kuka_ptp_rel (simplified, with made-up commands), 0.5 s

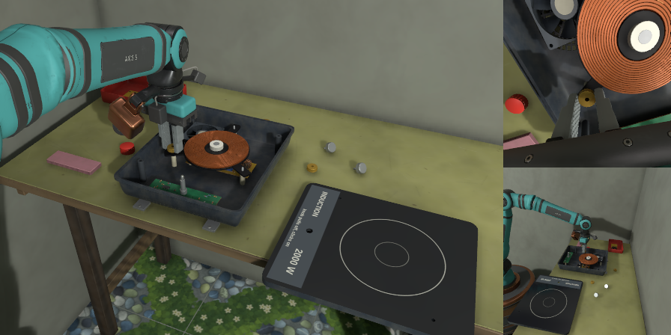R joints -31 12 95 0 72 -164, 671 366 57, 0 0 -100, 26 -97 0, 22. Base. Camera 175 -365 639, 57 56 -59, 71 -70 1

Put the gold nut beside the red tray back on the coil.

PTP_REL {A1 -0.08, A2 0.12, A3 -0.12, A4 -0.13, A5 0.23, A6 34.33}
GRIP(0.0)
